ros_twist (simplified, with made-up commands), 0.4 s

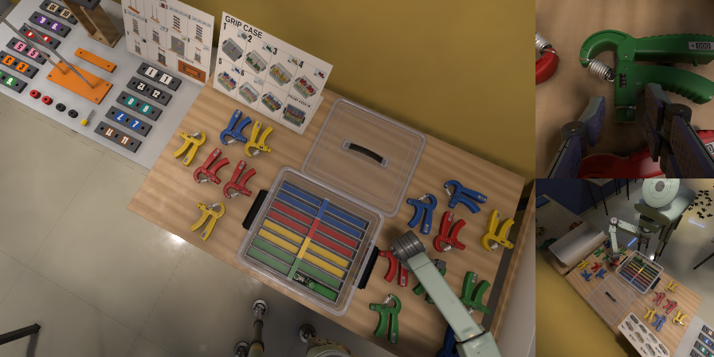R 610 -223 42, 3 -58 -82, -100 -7 2, 36. Base. Camera 404 257 1090, 22 12 -97, 47 -88 0

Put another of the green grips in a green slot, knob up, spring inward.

twist: {linear: {x: 0.001, y: -0.007, z: -0.023}, angular: {x: 0.00, y: 0.00, z: 0.00}}
gripper: {position: 0.036}
cmd_vel: {linear: {x: 0.000, y: 0.000}, angular: {z: 0.000}}
